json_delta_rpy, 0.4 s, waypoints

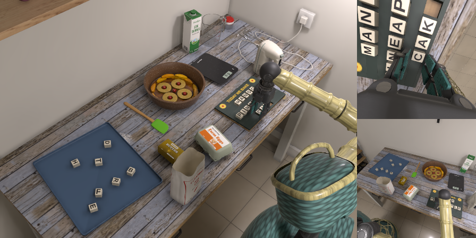R 389 -680 44, 0 1 -100, -98 18 0, 39. Base. Camera 147 506 1217, 33 -59 -74, -85 -52 4

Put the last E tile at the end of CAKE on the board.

{"arm": {"position": {"x": 28.8, "y": 41.3, "z": 51.3}, "rotation": {"roll": -0.2, "pitch": -0.2, "yaw": 3.5}, "grip": 0.36}, "base": {"forward": 0.1, "left": 0.0, "turn_left": 0.0}}
